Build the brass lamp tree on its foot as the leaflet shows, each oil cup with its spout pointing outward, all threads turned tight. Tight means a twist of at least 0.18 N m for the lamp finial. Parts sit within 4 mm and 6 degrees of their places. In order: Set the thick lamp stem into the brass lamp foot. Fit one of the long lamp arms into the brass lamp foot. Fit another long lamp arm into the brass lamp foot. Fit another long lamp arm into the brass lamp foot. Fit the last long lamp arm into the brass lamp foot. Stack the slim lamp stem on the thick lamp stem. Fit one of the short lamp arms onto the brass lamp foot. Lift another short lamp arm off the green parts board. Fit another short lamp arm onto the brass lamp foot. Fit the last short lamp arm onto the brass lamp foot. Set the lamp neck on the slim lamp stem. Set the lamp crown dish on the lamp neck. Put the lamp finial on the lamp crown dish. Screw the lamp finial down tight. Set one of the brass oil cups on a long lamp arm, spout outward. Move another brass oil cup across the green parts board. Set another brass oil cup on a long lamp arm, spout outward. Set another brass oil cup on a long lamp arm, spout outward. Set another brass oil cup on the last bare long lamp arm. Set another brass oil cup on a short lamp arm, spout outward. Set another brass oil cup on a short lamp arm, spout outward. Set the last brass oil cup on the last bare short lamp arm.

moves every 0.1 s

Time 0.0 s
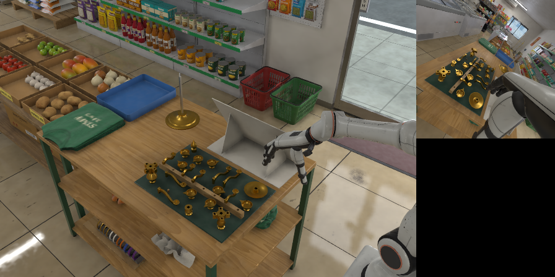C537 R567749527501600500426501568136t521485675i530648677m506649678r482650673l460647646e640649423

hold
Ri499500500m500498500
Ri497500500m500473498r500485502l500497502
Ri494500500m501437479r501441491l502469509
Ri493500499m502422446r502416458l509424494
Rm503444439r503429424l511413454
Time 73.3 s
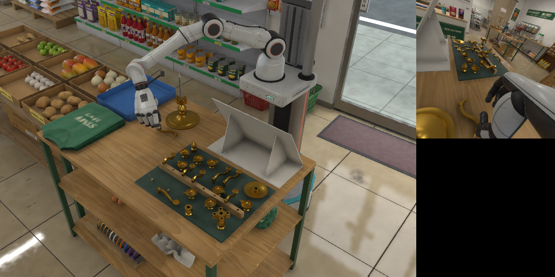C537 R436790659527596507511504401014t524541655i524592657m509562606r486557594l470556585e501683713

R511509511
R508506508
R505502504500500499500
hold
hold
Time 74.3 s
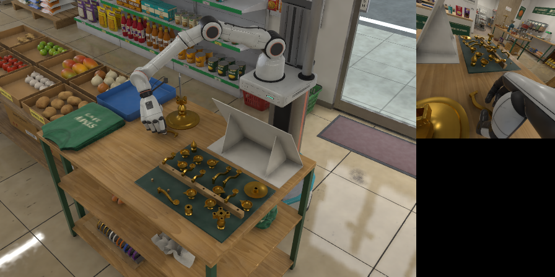C537 R442802664529595510514506401009t525545654i525589656m509562604r486557593l470556584e499687713

R505512502t500506498i501493497m500500496r500500496l501500496
R503505501t500498501i500499500m500500501r500500501l500500501
Rt500501500i500498500m500500501r499500500l501500500
R501499500t500496502i499503502m500500503r500500503l500500503
Rt500499501m500500502
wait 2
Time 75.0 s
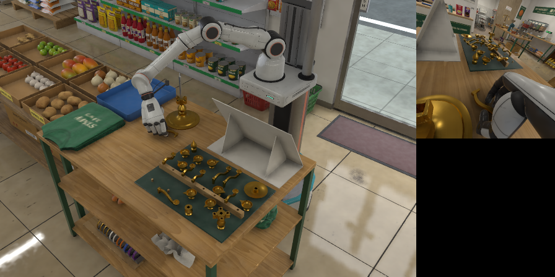C537 R443805664529595509514505401008t524545654i525588656m509561605r486557594l470556585e499687713

R501500500
hold
R501500501
R501500501
R501501500
hold
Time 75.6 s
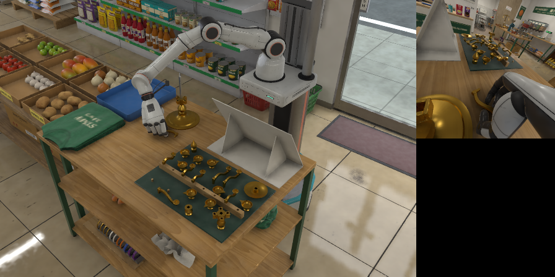C537 R443805664529595509514505401008t524545654i525588656m509561605r486557594l470556585e499688713

hold
hold
Rt500506500i501495500
hold
hold
Rt500502500i500495500
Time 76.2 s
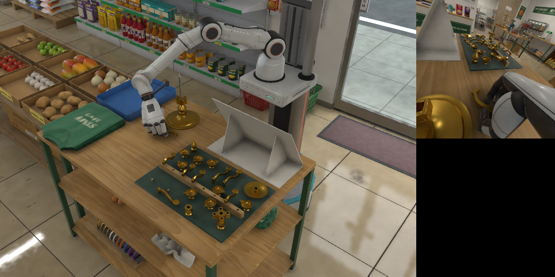C537 R443806664529595509514505401000t524551654i526584656m509561605r486557594l470556585e499688713

Rt500502500i500495500
Rt500502500i500495500
Rt500499500i500500499
Rt500502498i500497498m500500499r500500499l500500499
R501500501t501506496i502493496m500500496r500500496l501500496
Rt501510495i502490495m500499495
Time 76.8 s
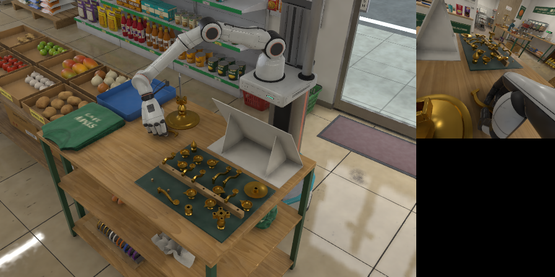C537 R443806664529595509514506401000t525553653i526579656m509561603r486557591l470556582e499688713

R501500500m500500495r500500496l501501496
R500500500t501509497m500500495r500500496l501501496
Ri501492496m500500495r500500496
R501501501m500500496r500501496l500501497
Rm500500496r500501496l500501497
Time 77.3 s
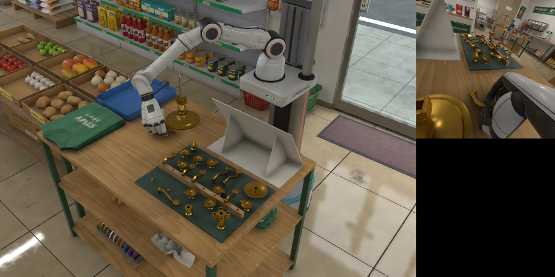C537 R443806664529595509514505401000t524554653i526579655m509561595r486557585l470557577e499688713

Rm500500496r499501496l500501497
R501500500m500500496r499501496l500501497
hold
Rt502508497m500502498r500502498l500501498
hold
hold
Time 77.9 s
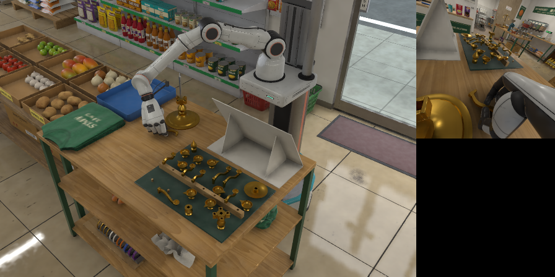C537 R442806664529595509514505401000t524554653i526579656m509563590r486560580l469559573e499688713

R501492501m500501499r499502499
R501484501
R501478500
R501477500
R501480500
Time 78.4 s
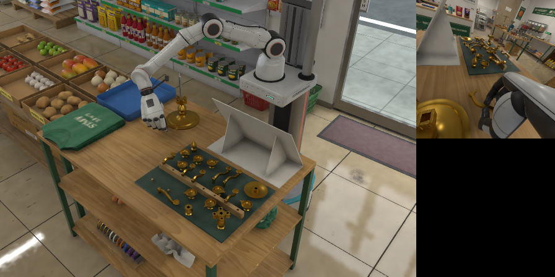C537 R442797664528595509514505401000t524554653i526579656m509564589r485561580l469559572e501683713

R501484500
R501490500
hold
hold
hold
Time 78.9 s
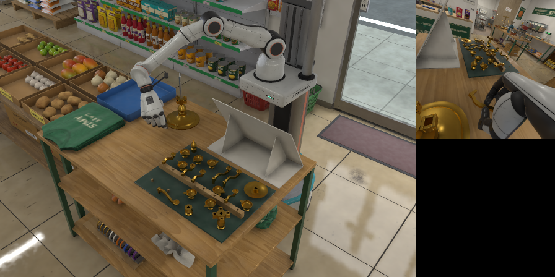C537 R442794664528595509514506401000t524554653i526579656m509564589r485561580l469559572e502681714

R501488501501501499500
R501477503502504498500
R501472507504508496500
R502474511507513492500
R501477516510520488500
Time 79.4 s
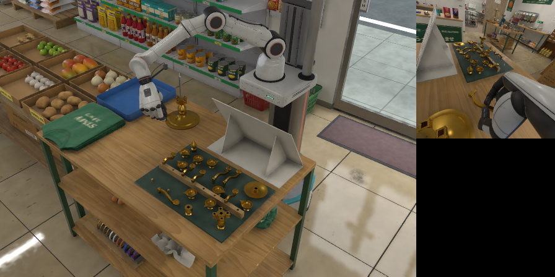C537 R443783668539591512499513401000t524554653i526579656m509564589r485561580l469559572e504676716

R500481521513525485500
R501485526514528482500
R501488530513530480500
R501488532512531478500
R502489532511530478500
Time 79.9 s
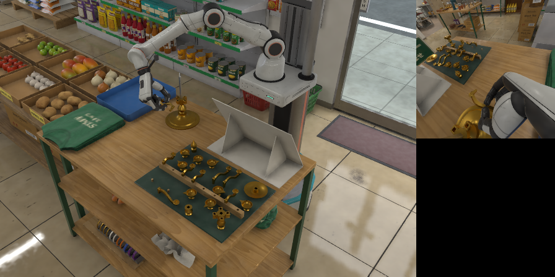C537 R445774682573568499458544421000t524554653i526579656m509564589r485561580l469559572e503674724

R503489533510530477500
R504490535509531476500
R505490535507530476500
R506490535505530476500
R507489534503530476500
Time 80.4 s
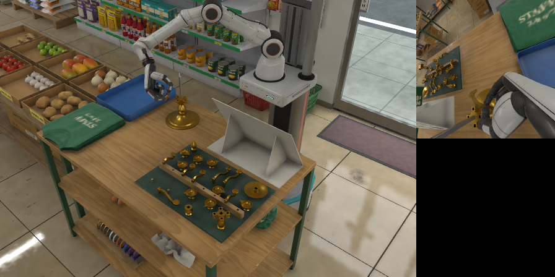C537 R448767699584534457449575458000t524554653i526579656m509564589r485561580l469559572e503674737

R510489535502531475500
R513490533500530476500
R515489531499528477500
R516489527498523481500
R517489523498519485500
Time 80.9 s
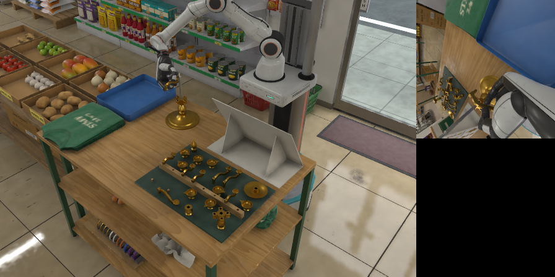C537 R454760713557502418468593480000t524554653i526579656m509564589r485561580l469559572e509666753

R519489519498513489500
R521488516498508493500
R522489510499504496500
R522491504
R524493497
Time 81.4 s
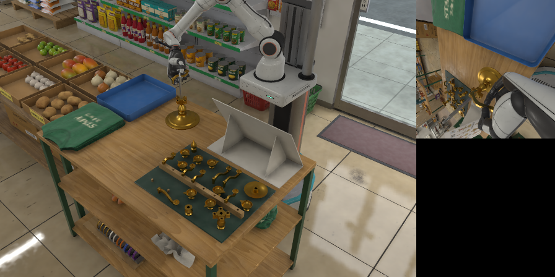C537 R464755719545495411475595482000t524554653i526579656m509564589r485561580l469559572e518658757

R527494491
R530495486
R531497483
R527502482
R520506483
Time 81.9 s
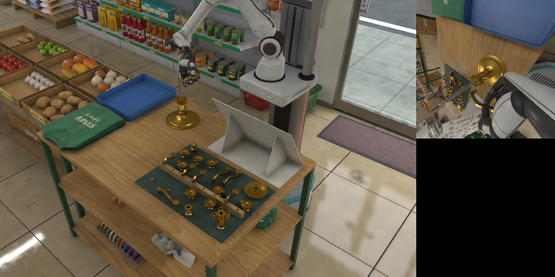C537 R479754710546495412475595481000t524554653i526579656m509564589r485561580l469559572e526649754

R511512485
R503516486
R497518488
R494515492
R496508496
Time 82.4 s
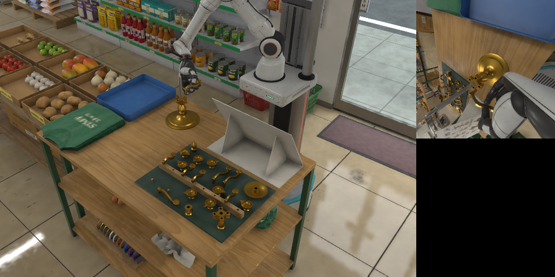C537 R479762705547494412475595481000t524554653i526579656m509564589r485561580l469559572e522653752

R500502498t503508497
hold
R501499500
hold
R500501501503500501500
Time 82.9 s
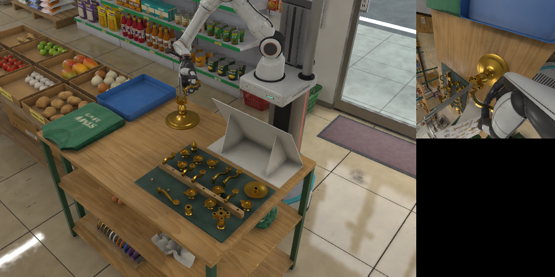C537 R479763704547495412475595482000t525554653i526579656m509564589r485561580l469559572e521653752

R499503501504499502500
R500503500503499502500
R500503500
R501503500
R501503500
